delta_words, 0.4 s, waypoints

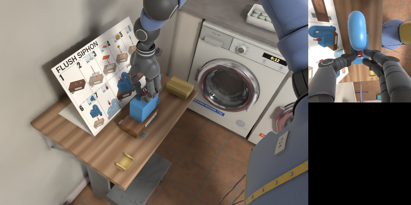R 14 668 632, 0 100 0, 74 0 -67, 17, tips 0 -21 176, 15 19 178, -15 19 178. Camera 828, 6 75 66, 100 -8 0

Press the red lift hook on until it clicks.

R right 0 tipaway 0 close 12t500506501i500493500m500492500
